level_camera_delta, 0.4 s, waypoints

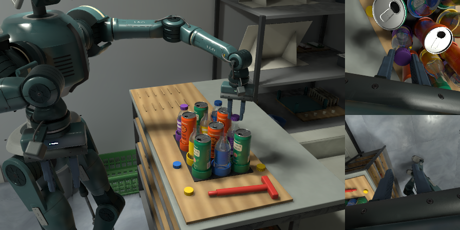R -224 430 541, 0 100 0, -97 0 -23, 36. L 216 572 1082, -1 100 0, -95 -1 30, 30. Base. Camera 763, -1 46 89, 100 2 0

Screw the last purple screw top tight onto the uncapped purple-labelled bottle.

R500500500 L500521500500500499496
